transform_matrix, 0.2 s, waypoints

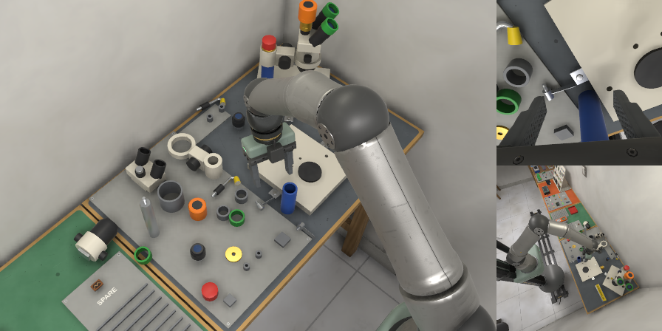R 526 -135 72, -24 7 -97, -39 -92 3, 72. Base. Camera 112 415 1118, 37 -42 -83, -74 -67 1
matrix: 0.890 -0.386 -0.243 0.526 -0.381 -0.922 0.071 -0.135 -0.251 0.029 -0.967 0.072; gripper: 0.072
base: 0.000 0.000 0.000

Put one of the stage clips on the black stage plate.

matrix: 0.911 -0.238 -0.336 0.540 -0.226 -0.971 0.077 -0.097 -0.345 0.005 -0.939 0.079
